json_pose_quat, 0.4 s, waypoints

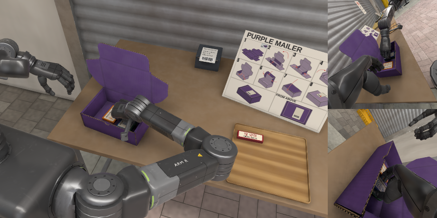R 475 -35 817, 42 -2 -91, 6 100 1, 37, tips 16 22 124, 20 76 126, 4 73 125, -13 68 121, -27 70 109. L 415 195 949, 6 -17 -98, -34 92 -18, 52, tips 15 -13 124, 21 -80 125, 4 -80 125, -12 -81 121, -28 -83 109. Base. Camera -135 -420 1651, 64 23 -74, 35 -94 1
{"right": {"position": [0.475, -0.035, 0.817], "rotation": [0.217, 0.028, 0.976, -0.003], "gripper": 0.037, "thumb": [0.016, 0.022, 0.124], "index": [0.020, 0.076, 0.126], "middle": [0.004, 0.073, 0.125], "ring": [-0.013, 0.068, 0.121], "little": [-0.027, 0.070, 0.109]}, "left": {"position": [0.415, 0.195, 0.949], "rotation": [0.014, -0.174, 0.981, -0.089], "gripper": 0.052, "thumb": [0.015, -0.013, 0.124], "index": [0.021, -0.080, 0.125], "middle": [0.004, -0.080, 0.125], "ring": [-0.012, -0.081, 0.121], "little": [-0.028, -0.083, 0.109]}, "base": [0.000, 0.000, 0.000]}

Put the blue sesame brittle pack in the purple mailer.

{"right": {"position": [0.476, -0.035, 0.815], "rotation": [0.217, 0.029, 0.976, -0.004], "gripper": 0.043, "thumb": [0.016, 0.019, 0.124], "index": [0.020, 0.079, 0.126], "middle": [0.004, 0.076, 0.125], "ring": [-0.013, 0.072, 0.121], "little": [-0.027, 0.073, 0.109]}, "left": {"position": [0.416, 0.195, 0.949], "rotation": [0.014, -0.174, 0.981, -0.088]}}
